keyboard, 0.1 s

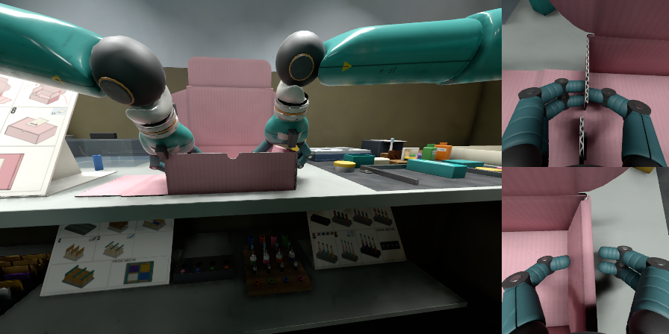R 72 87 415, -1 82 57, 99 -7 11, 37, tips 0 -29 129, 12 25 130, -12 25 130. L -161 84 393, -8 65 76, 99 0 11, 0, tips 0 8 129, 12 -7 129, -12 -7 130. Base. Head 0 12. Camera 112, 0 20 98, 100 0 0

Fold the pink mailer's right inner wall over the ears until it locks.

R> d1 i1 j1 x17 thumb 0 1 0 index 0 -1 0 middle 0 -1 0
